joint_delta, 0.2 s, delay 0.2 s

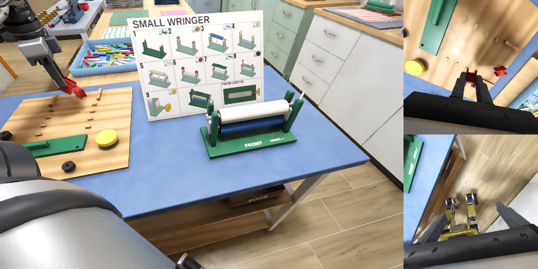R joints 129 50 -93 124 -54 98 -105, 297 -168 1120, 0 0 -100, 0 -100 0, 110. L joints 128 99 -109 77 -100 106 -51, 285 642 996, 2 0 -100, 48 88 1, 22. Torso joints 394. Base. Head 32 47. Camera 107 42 1266, 58 36 -73, 53 -85 0

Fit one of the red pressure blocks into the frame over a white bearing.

L491519538734587473898487 B500500500
